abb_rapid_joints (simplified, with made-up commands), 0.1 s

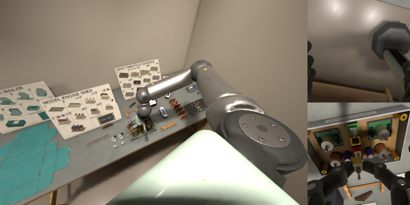R joints 81 44 -105 119 -68 -30 85, 466 -177 100, 25 3 -97, 23 97 9, 9, tips 0 -15 144, 23 77 145, 0 11 146, -23 79 145. L joints 12 146 -26 128 -48 37 -146, 318 483 384, 0 0 -100, 0 -100 0, 126, tips 0 76 145, 23 -74 147, 0 -74 147, -23 -74 147. Torso joints 867. Base. Head -34 49. Camera 119 -45 741, 54 -37 -75, -57 -82 0
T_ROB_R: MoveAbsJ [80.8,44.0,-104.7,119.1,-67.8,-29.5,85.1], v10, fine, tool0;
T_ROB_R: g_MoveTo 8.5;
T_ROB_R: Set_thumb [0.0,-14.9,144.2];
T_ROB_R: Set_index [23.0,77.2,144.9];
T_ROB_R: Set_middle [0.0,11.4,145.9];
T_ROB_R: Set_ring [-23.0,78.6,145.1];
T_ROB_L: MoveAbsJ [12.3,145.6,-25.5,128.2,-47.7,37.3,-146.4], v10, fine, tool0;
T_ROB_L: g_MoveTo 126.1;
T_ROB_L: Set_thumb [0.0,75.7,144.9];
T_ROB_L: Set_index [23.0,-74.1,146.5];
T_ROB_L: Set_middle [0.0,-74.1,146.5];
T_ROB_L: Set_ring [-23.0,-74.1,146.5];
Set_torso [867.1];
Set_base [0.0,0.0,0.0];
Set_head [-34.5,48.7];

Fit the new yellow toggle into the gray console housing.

T_ROB_R: MoveAbsJ [78.7,44.1,-105.4,117.7,-65.3,-31.3,82.8], v150, fine, tool0;
T_ROB_R: g_MoveTo 0.0;
T_ROB_R: Set_thumb [0.0,-4.1,140.0];
T_ROB_R: Set_middle [0.0,-6.3,137.6];
T_ROB_R: Set_ring [-23.0,78.3,145.3];
T_ROB_L: MoveAbsJ [12.3,145.6,-25.5,128.3,-47.7,37.3,-146.3], v20, fine, tool0;
Set_base [0.0,0.3,0.0];
